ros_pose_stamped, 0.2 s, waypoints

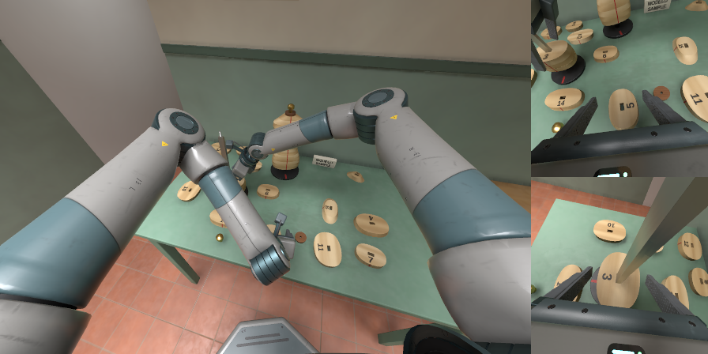R 699 100 101, 26 52 -81, 93 -36 6, 125. L 453 -57 73, 67 -10 -73, -24 -97 -8, 106. Base. Camera 137 -8 668, 70 -6 -71, -9 -100 0
right_pose: {position: {x: 0.6988, y: 0.1000, z: 0.1006}, orientation: {x: -0.780, y: -0.546, z: -0.267, w: 0.147}}
right_gripper: {position: 0.1249}
left_pose: {position: {x: 0.4533, y: -0.0571, z: 0.0727}, orientation: {x: 0.922, y: -0.128, z: 0.364, w: 0.005}}
left_gripper: {position: 0.1058}
base: {forward: 0.0000, left: 0.0000, turn_left: 0.000}

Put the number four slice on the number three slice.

right_pose: {position: {x: 0.6903, y: 0.0808, z: 0.1225}, orientation: {x: -0.789, y: -0.534, z: -0.269, w: 0.143}}
left_pose: {position: {x: 0.4532, y: -0.0571, z: 0.0729}, orientation: {x: 0.922, y: -0.128, z: 0.364, w: 0.005}}
